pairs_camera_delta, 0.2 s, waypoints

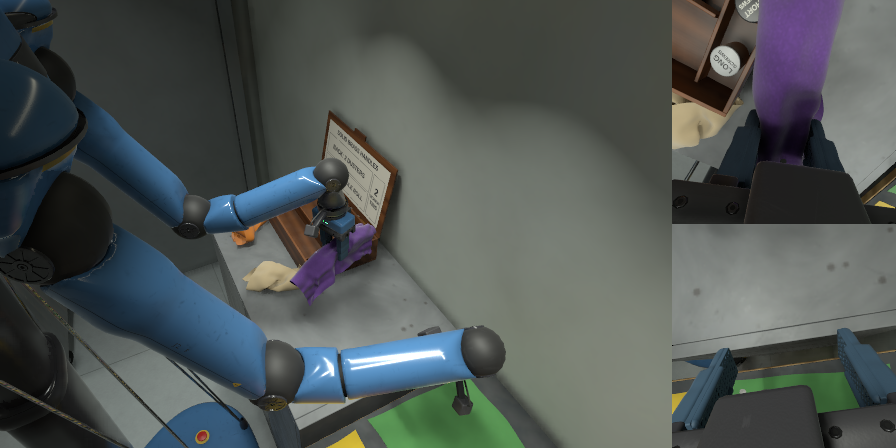R 159 267 849, -28 31 91, 88 -29 38, 94. L -2 64 1038, 4 75 66, 74 43 -52, 40. Base. Camera 880, 0 -76 -65

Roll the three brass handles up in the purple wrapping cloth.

R: position x=+0 y=+0 z=+0 | L: position x=-5 y=-11 z=+8 rotation rx=+0.5 ry=+4.8 rz=+4.3 grip=-9 | base forward=+0 left=+0 turn_left=+0.0
